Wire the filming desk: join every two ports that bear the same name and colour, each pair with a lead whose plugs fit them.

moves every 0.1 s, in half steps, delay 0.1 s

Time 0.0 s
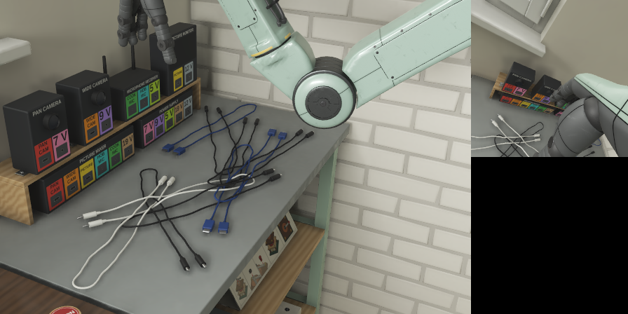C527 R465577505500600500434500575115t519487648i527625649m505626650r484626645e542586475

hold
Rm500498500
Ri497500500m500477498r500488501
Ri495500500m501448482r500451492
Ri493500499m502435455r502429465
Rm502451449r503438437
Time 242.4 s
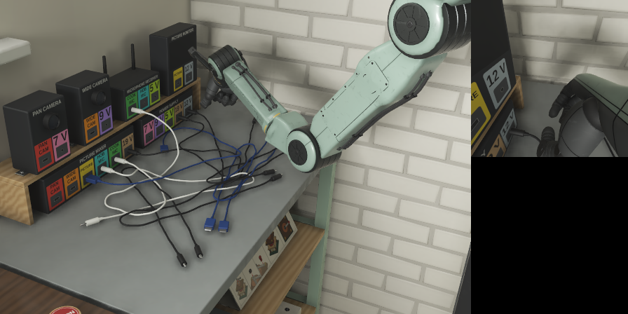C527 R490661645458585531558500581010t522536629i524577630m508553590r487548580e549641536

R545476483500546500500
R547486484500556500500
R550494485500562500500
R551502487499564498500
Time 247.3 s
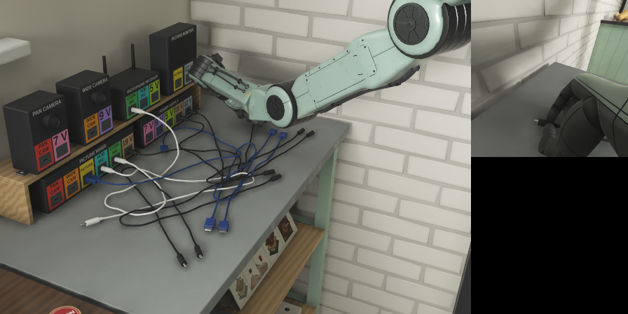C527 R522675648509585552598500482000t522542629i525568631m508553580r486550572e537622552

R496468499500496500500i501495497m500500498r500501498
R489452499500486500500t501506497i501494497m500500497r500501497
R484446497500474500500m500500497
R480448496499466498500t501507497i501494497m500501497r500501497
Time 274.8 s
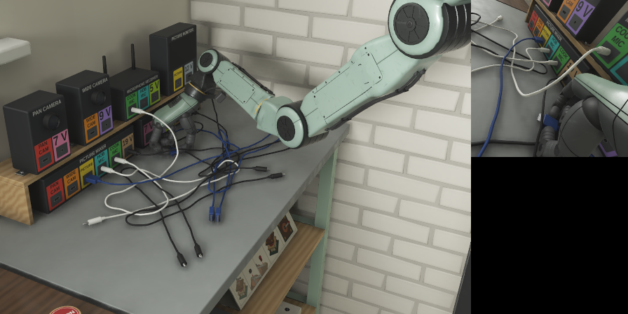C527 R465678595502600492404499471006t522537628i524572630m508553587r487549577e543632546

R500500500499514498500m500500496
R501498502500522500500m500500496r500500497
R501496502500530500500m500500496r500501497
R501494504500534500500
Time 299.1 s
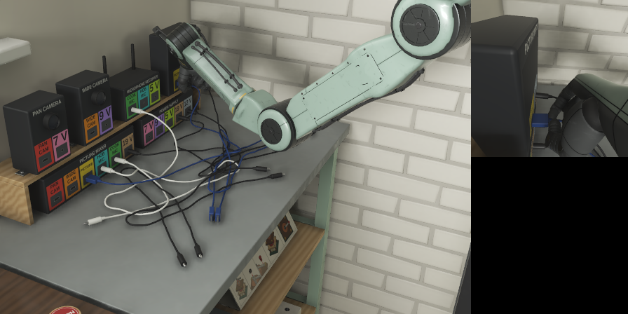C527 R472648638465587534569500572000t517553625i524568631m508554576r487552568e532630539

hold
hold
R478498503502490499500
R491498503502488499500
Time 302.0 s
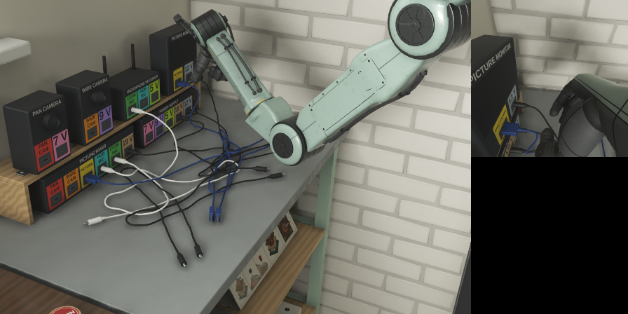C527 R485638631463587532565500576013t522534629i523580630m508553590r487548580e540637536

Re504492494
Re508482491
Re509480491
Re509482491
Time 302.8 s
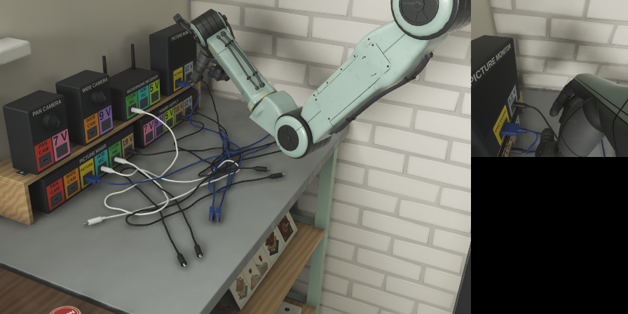C527 R485638631463587532565500576013t522534629i523580630m508553590r487548580e542631533

hold
hold
R515486495499496498500t500501500i500498500
R535474492499492496500t500500499i500498499m500500499
R555476494495478491500t500506497i501492497m500500497r500500497
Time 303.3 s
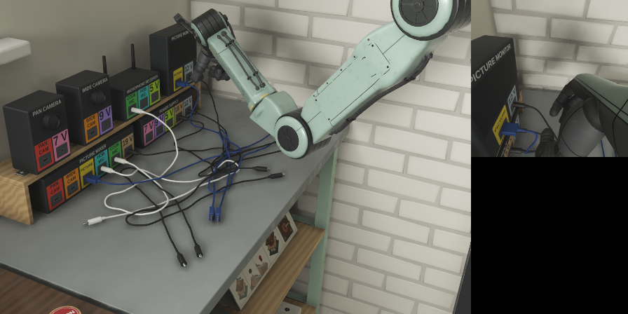C527 R486637631463587531564500577013t522534629i523579630m508553590r487548580e543632534

R566486497491462484500t500501500i500499500m501500500r500500499
R577498502487452481500t500503499i500497499m501500500
R581506503489448478500t500498502i500503502m500500502r500500502
R581512503492448475500
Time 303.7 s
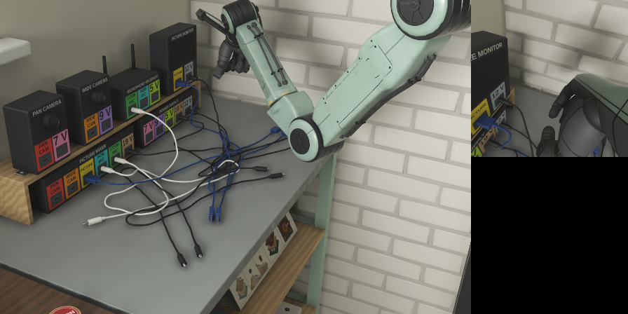C527 R500634630466593517543499590008t522537628i524576629m509552589r487548579e551635536

R581520503494448475500i500502501r500500501
R580524505496448474500
R578526506500446475500
R576530506502446474500
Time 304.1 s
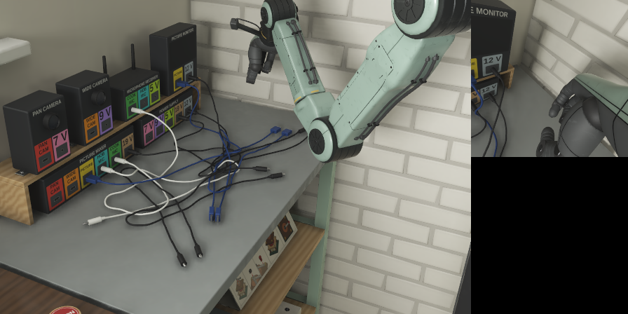C527 R519638630481598501504500600010t522536629i524577630m508552590r487548580e562637538

R576534506504448475500
R575538504507450477500
R573542505509450476500
R571546506511448477500
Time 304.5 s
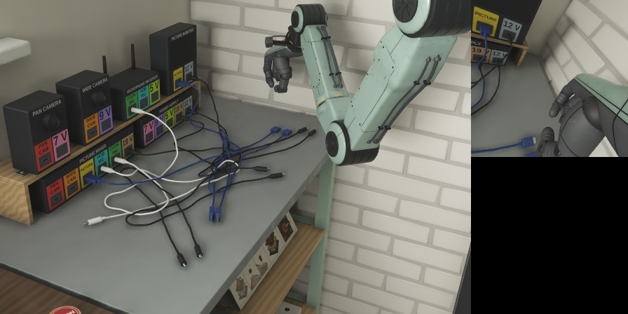C527 R536646631500600500464500593010t522535629i524577630m508552590r487548580e572639538

R570552506512450479500
R559554506511460484500
R546552504511472488500
R530546503506484494500
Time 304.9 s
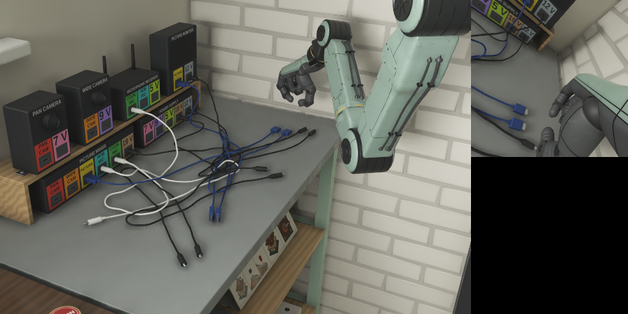C527 R552657633513599511433500574010t522535629i524577630m508552590r487548580e579642533

R515536501
R504518501
hold
hold
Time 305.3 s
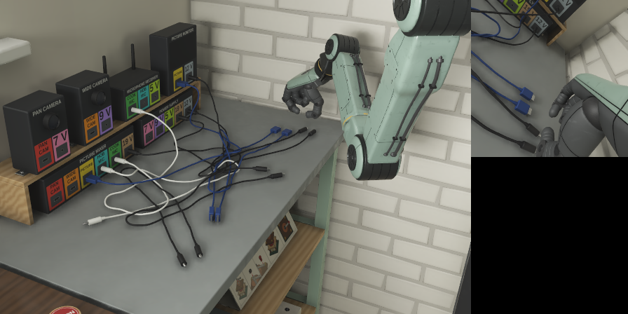C527 R556665633515598515428500569010t522535629i524577630m508552590r487548580e582644530

hold
R501508502494500496500
R499518504490500489500
R498528507487500487500
R497538505487500487500
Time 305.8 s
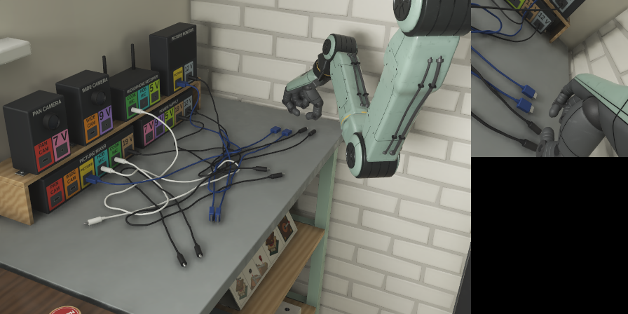C527 R556666634519598511428506569010t522535629i524577630m508552590r487548580e581643532

R497540503
R499534503
R500526500
R499516503500498500500
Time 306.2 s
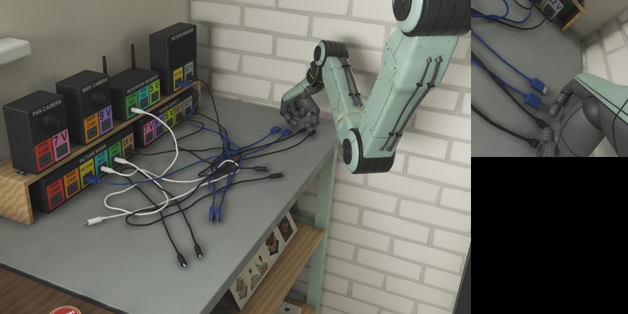C527 R556675634524597506429514569010t522535629i524577630m508552590r487548580e579642534

R493508504503492501500
R489500510503486503500
R485500511506482506500
R484502514508482510500
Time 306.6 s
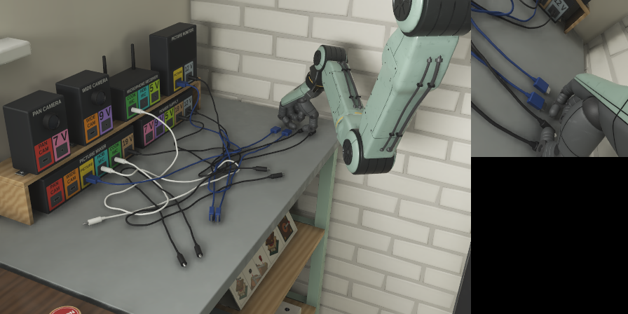C527 R555677636523597508425512565010t522535629i524577630m508552590r487548580e580642534

R484504509509484514500
R486502509509486514500
R494506502507492508500
R504506499
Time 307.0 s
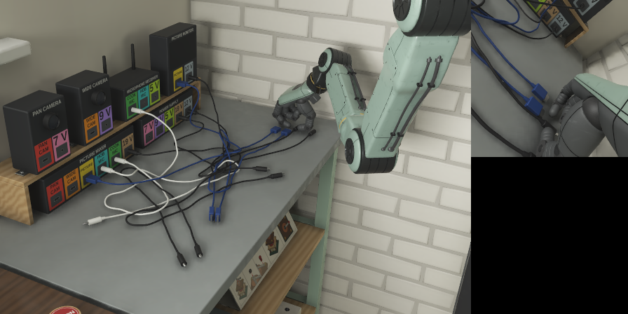C527 R551678639513598516417502555010t522535629i524577630m508552590r487548580e581642534

R503506497
hold
Ri499500501
hold
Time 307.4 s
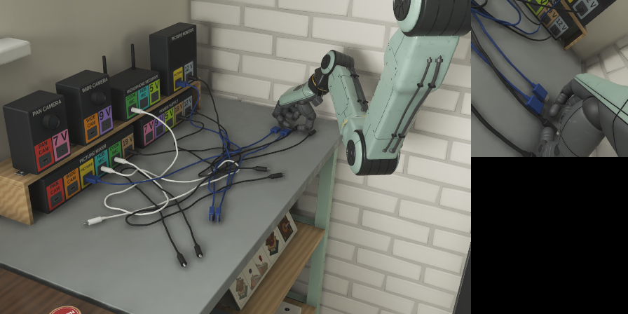C527 R551678639511598518416499554010t522535629i524577630m508552590r487548580e581643533

Rt500502500i500499501
Rt500505500i500496501
hold
Ri501496501
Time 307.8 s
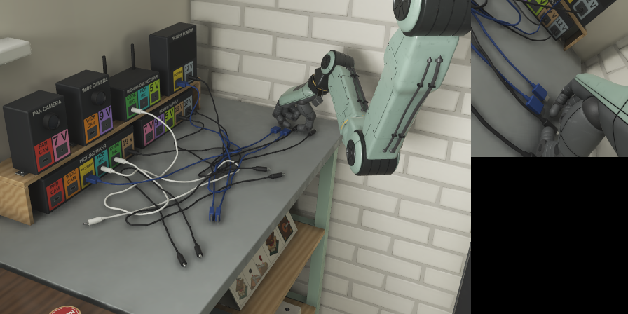C527 R551678639511598518416499554008t522537629i524576630m508552590r487548580e582643533

Ri501496501
Rt500501500i501496501
Rt500501500i500496501
Rt500503500i500496501
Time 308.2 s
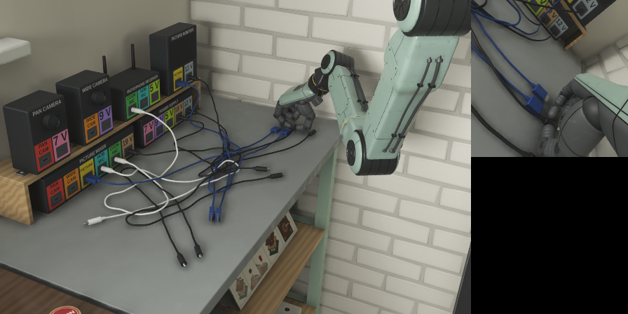C527 R551678639511598518416499554002t522540629i525571630m508552590r487548580e581643533

Rt500499500i500496501
Rt500501499i500499500
Rt500503498i500498499m500500497r500500497
Rt500505497i500498498m500499496r500500496
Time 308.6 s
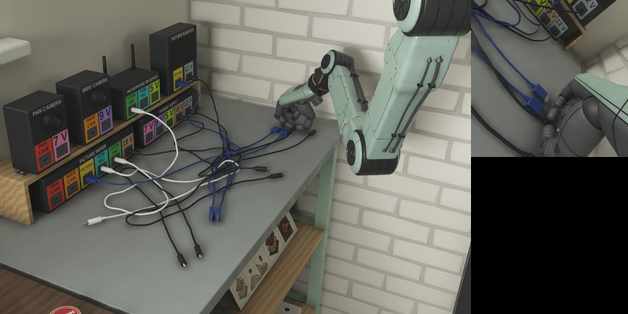C527 R551678639511598518416499554001t522540629i525568631m508552590r487548580e581643533

Rt501506498i501497499
R501498497m500500496r500500496
R501492497t501504499m500500496
R502482499t500502499m500500496r500500497
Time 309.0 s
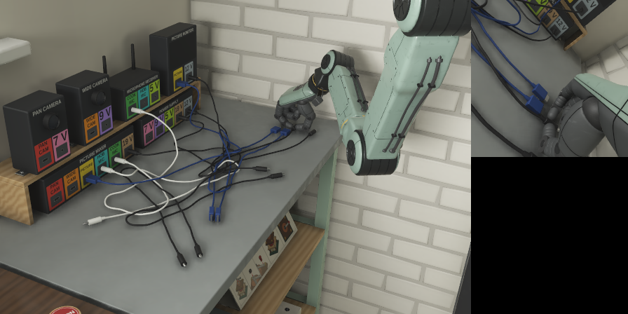C527 R551678638511598518416499554000t522542628i525568630m508552585r487549576e582643533

R500476500t500501500i500498499m500500496r500501497
R500484500m500501497
Rm500501499
Rm500501501r500500501
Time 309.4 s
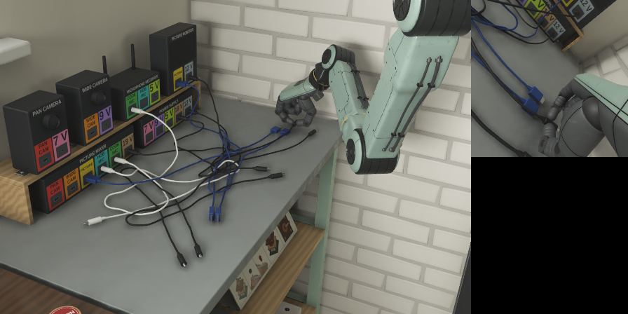C527 R551674638511598518416500554000t522542629i525568631m508552580r487549572e581642534

hold
R498498501500498500500i500497498m500500502
R494494502500488500500t501505498i501495497m500500499r500501499
R487490506500474500500t501506497i501494496m500500497r500501498
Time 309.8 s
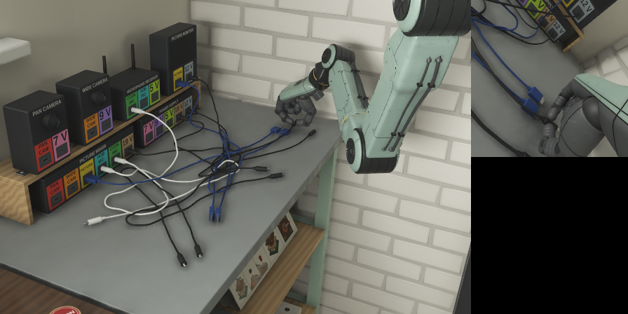C527 R551674638511598518415500553000t522542629i525568630m508553582r487549573e581642534

R477490512500464500500i501494497r500501497
R466492518498456501500t500507497i501493496m500500497r500501497
R458496520498452501500t500508497i501491496m500501497
R456496521500452500500t501509496i502490495r500501498
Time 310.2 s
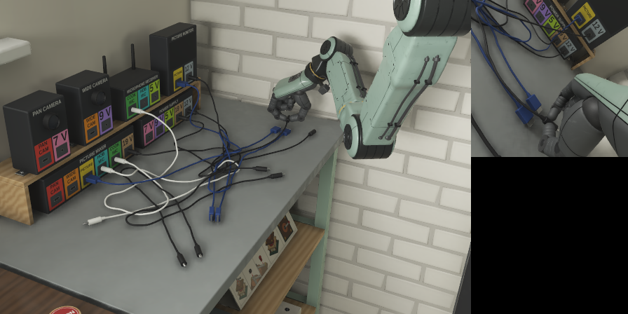C527 R545672642505598520403500526000t523543628i525568630m508553578r487551569e581638542

R454498522500454500500t501511496i502488494
R453500522500454500500t501512494i502487492
R454504522500458500500t501514494i503486492
R458506520500462500500i503486491
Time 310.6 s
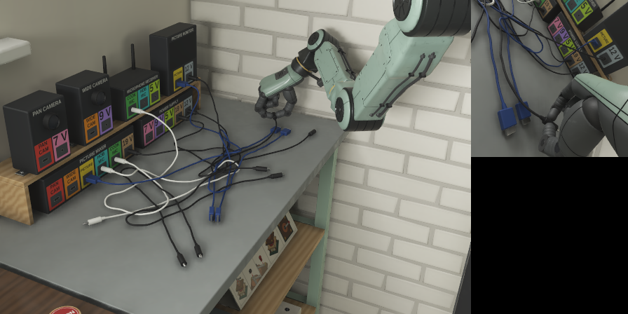C527 R534672646499598521400501490000t523543628i524567631m508554576r487552568e577627556

R462506519501466502500
R468508517501472502500
R471512514500478500500
R478516509500488500500
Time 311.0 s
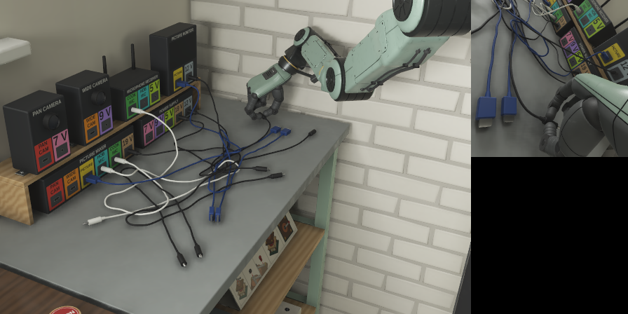C527 R526674651493598520406500466000t522544628i528568631m508554576r487552568e572613569

R485516507500496500500
R492512503t503510495i500487491
R498502501t502508496i499489492
Rt502507497i499490493m500500499
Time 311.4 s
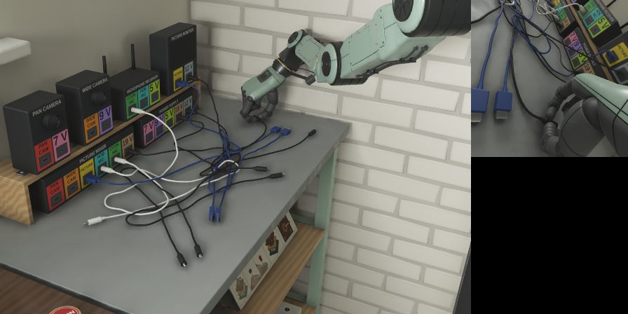C527 R523677652492598519407500463000t522544628i528567631m508554576r487552568e570606574

Rt501504498i498493495r500500499
Ri501493496
Rt501504499i501495497
Rt500502499i500498499r500500501
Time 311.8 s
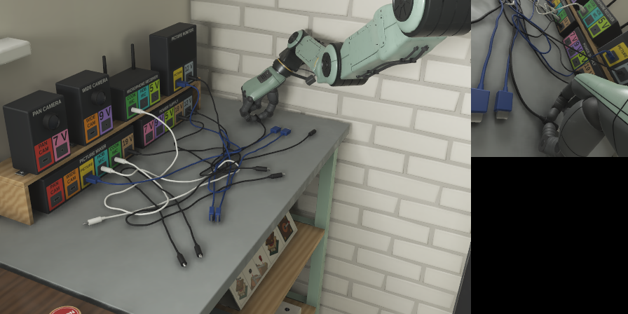C527 R523677652492598519407500463000t522543628i525567631m508554575r487552567e570606573

Rt500501500i500501500r500500501
Rt500500499
Rt500499500i500501500
hold
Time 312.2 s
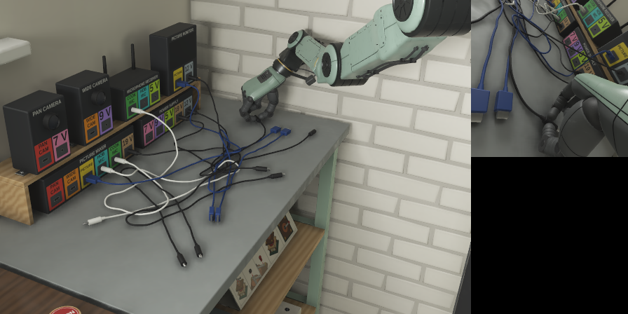C527 R523677652492598519407500463000t522542628i524569631m508554575r487552568e570606573

Rt500497500i500503500
Rt500492501i499508499m500499504r500499503
Rt500494500m500498508r500498507
Ri499505500m500498509r500497508
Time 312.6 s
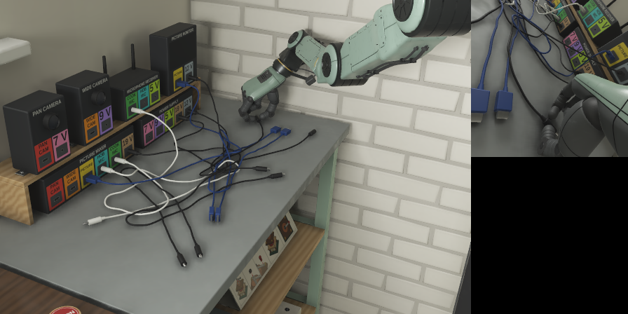C527 R523677652492598520407500463008t522537629i524574630m508553577r487551569e570606573

Rm500499509r500498508
R500492500m500500507r500499505
R500482500r500500503
R500474500
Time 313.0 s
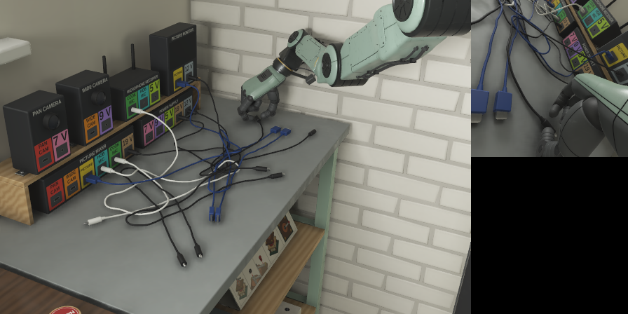C527 R523676652492598520407500463010t522535629i523577631m508552588r487548578e570606573

R499472498500502500500r500500501
R499476498500514500500
R501482496500528500500
R500486494500540500500
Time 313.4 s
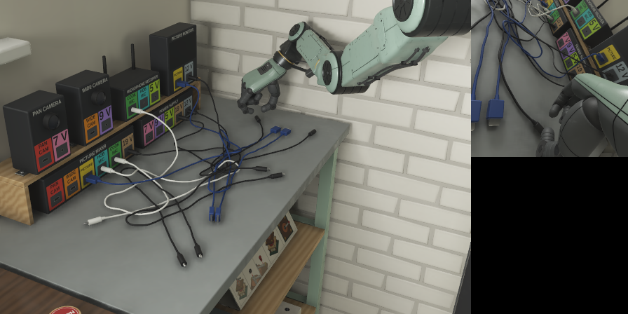C527 R523670652494598520405500470010t522535629i523577631m508552589r487548579e570610571

R500488494500550500500
R500490494500556500500
R500492494500564500500
R499492492500568500500
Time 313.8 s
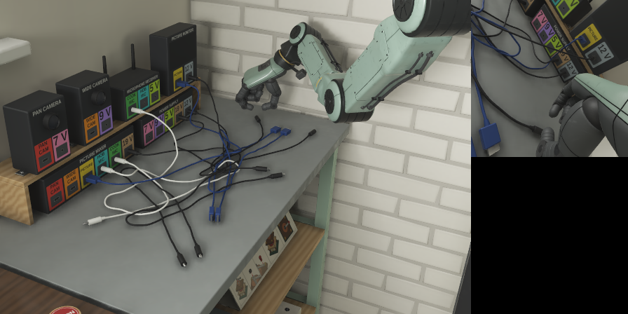C527 R524668650502598521400500509010t522535629i523577631m508552589r487548579e571623560

R499492492501568502500
R499494492501568502500
R499494492497568503500
R502494493492566507500
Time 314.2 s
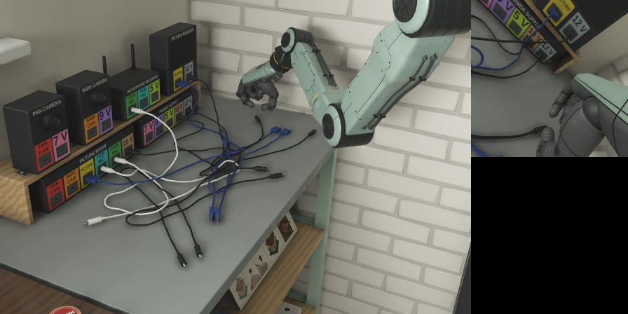C527 R524666648511598516419499558010t522535629i523577631m508552589r487548580e569633548

R502496493489566512500
R501496491488568515500
R501496489489568518500
R499496492492568522500
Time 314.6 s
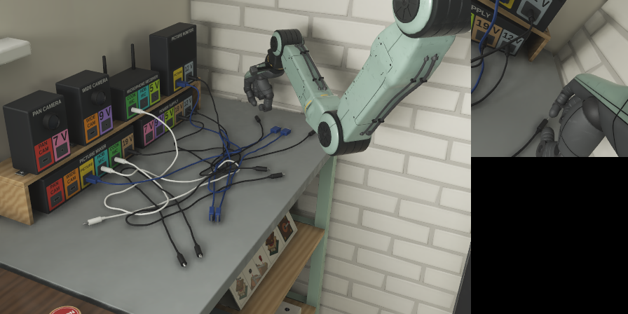C527 R524665646506600503458500591010t522535629i523577631m508552589r487548580e567635543

R499496492494566521500
R499496490499566522500
R499496490501568521500
R501498489503568520500
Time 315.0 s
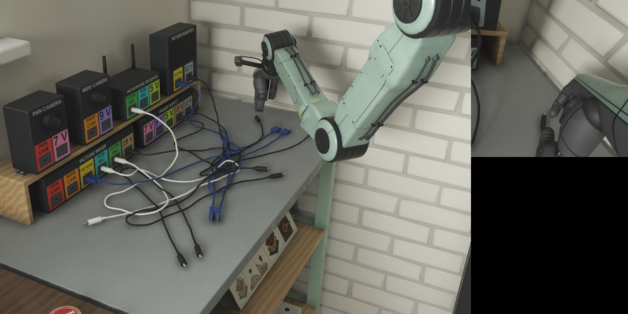C527 R524664644489599502508499600010t522535629i523577631m508552589r487548580e565637539

R499496490507566521500
R499498490509564520500
R499500490510564518500
R497500491511564515500
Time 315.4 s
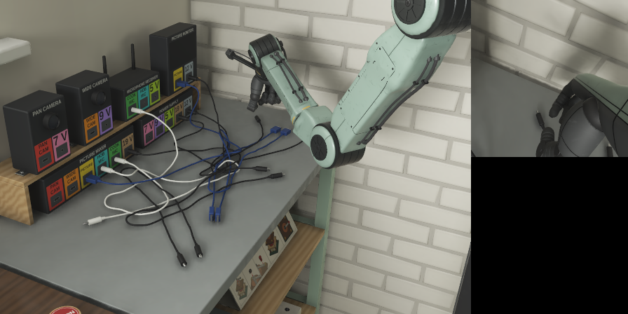C527 R523663642477596516556500583010t522535629i523577631m508552589r487548580e562639535

R497500491515564514500
R497500491517566513500
R495502491518566511500
R495500491520566508500
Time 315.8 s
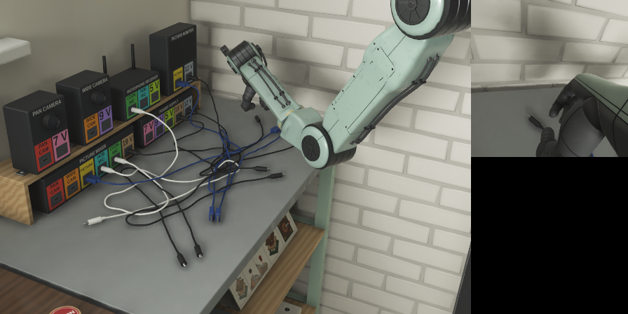C527 R523663641480590538589500546010t522535629i523577631m508552589r487548580e556638533

R496502493516564505500
R494502496511556501500
R495504497504542501500
R497506497500528500500
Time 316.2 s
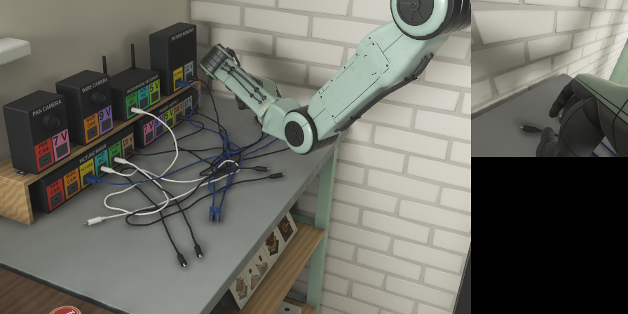C527 R523663640499585553600500503010t522535629i523577631m508552589r487548580e547631538

R501506497500516500500
hold
hold
R500500500498500501500
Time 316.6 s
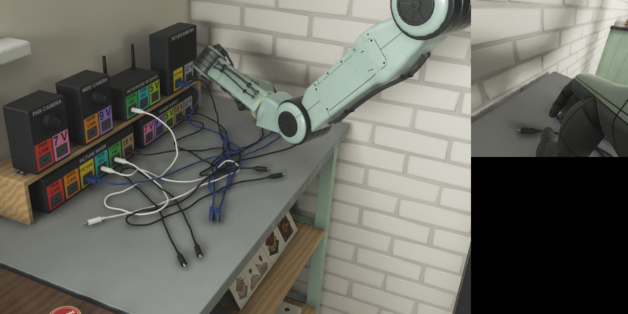C527 R523664640504584554600500493010t522535629i523577631m508552589r487548580e543627541

hold
hold
R501504504500490500500
R504508511500480500500
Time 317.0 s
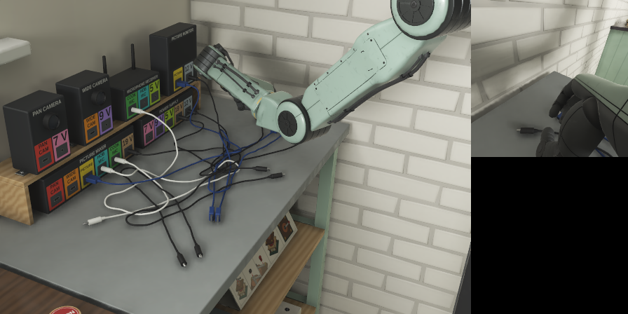C527 R523664640503585553600500494010t522535629i523577631m508552589r487548580e543627542

R507516521500474500500
R508524531500470500500
R508534537500472500500
R509538539502478499500
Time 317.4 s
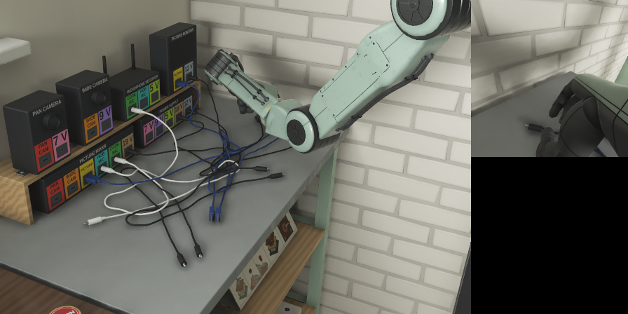C527 R524669646493585552599500514010t522535629i523577631m508552589r487548580e548631539

R505540528503488501500
R503536514
R501526504
R500518500500500500500
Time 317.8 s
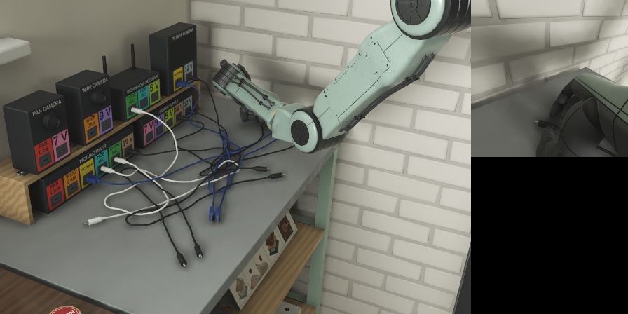C527 R525677651489585552598500521010t522535629i523577631m508552589r487548580e551632540

hold
hold
hold
Rt500503500i501496500
Rt500505500i501495500
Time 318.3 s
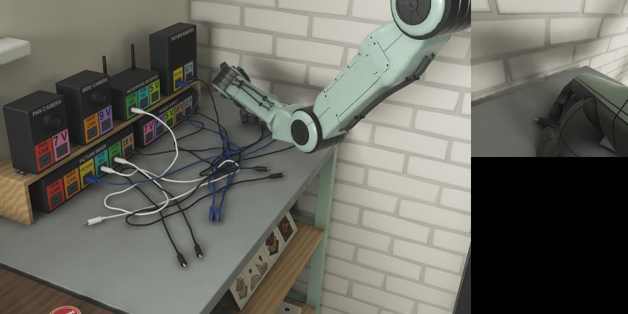C527 R525678651489585552598500521010t522535628i523577631m508552589r487548580e551632540

Ri501495500
R500504500i500495500
Ri500495500
Ri500495500
